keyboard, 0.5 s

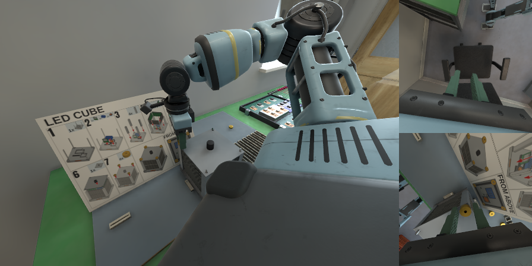R -62 302 338, 0 100 0, -35 0 94, 33. L -395 193 -276, 0 100 0, 65 0 -76, 26. Base. Head -55 38. Camera 1277, 0 62 79, 100 0 0

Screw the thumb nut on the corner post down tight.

R> f1 q49 l1
